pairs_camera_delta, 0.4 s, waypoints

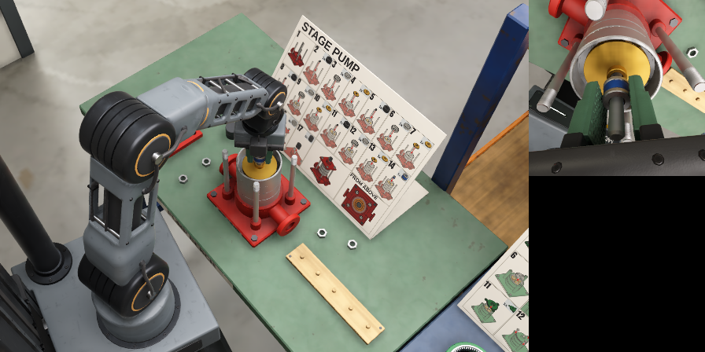R -9 -47 1275, -2 52 85, 100 8 -3, 25. Base. Camera 1254, 2 -53 -85

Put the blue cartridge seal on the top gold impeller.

position x=+0 y=+8 z=+13 rotation rx=+0.1 ry=+0.1 rz=-0.1 grip=+12 | base forward=+0 left=+0 turn_left=+0.0
